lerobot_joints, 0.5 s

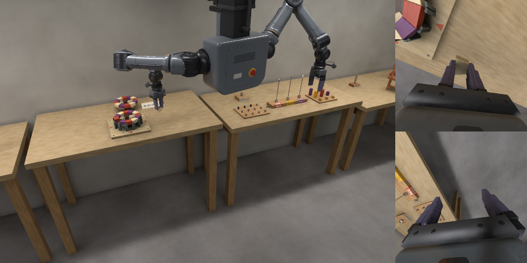R joints -17 138 -123 127 39 20 5, -111 -576 1108, 0 0 -100, -94 34 0, 94. L joints 96 56 -114 118 -72 -6 -20, 397 285 987, 0 0 -100, 17 -99 0, 29. Torso joints 513. Base. Camera -1149 907 1782, 74 -44 -51, -52 -86 -2
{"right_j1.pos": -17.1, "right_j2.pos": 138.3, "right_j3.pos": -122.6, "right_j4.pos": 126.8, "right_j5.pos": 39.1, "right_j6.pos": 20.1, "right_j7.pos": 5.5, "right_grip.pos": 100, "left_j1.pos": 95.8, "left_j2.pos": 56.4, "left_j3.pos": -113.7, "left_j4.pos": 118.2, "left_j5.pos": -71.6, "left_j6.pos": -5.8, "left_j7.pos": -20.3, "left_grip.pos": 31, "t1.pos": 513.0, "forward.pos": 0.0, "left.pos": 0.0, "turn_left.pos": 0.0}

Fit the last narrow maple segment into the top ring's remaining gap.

{"right_j1.pos": -17.1, "right_j2.pos": 138.4, "right_j3.pos": -122.5, "right_j4.pos": 126.8, "right_j5.pos": 39.1, "right_j6.pos": 20.1, "right_j7.pos": 5.5, "right_grip.pos": 100, "left_j1.pos": 97.5, "left_j2.pos": 68.4, "left_j3.pos": -114.9, "left_j4.pos": 106.3, "left_j5.pos": -71.8, "left_j6.pos": -2.2, "left_j7.pos": -39.6, "left_grip.pos": 22, "t1.pos": 512.6, "forward.pos": 0.0, "left.pos": 0.0, "turn_left.pos": 0.0}
